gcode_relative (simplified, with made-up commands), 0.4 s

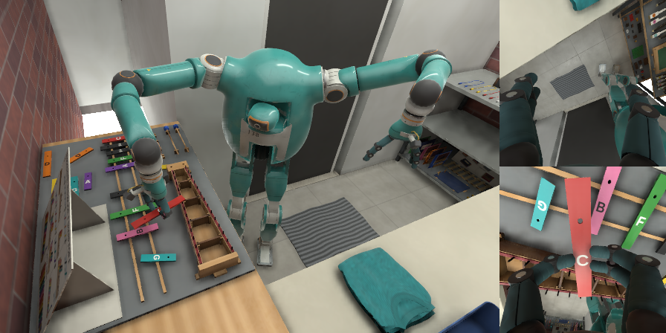R 535 -302 937, -2 1 -100, -66 -75 1, 19, tips 0 -19 130, 12 17 131, -12 17 131. L 342 403 1089, -3 0 -100, 0 -100 0, 126, tips 0 75 145, 12 -74 147, -12 -74 147. Base. Camera 1110 -26 1646, -76 -2 -65, -9 99 8

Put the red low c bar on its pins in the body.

T1 G91 G1 X0.7 Y-0.8 Z-4.6 A-0.1 B-1.3 C0.0 S3.9
T2 G91 G1 X-2.0 Y-0.4 Z-9.6 A0.1 B-0.9 C0.0 S126.1
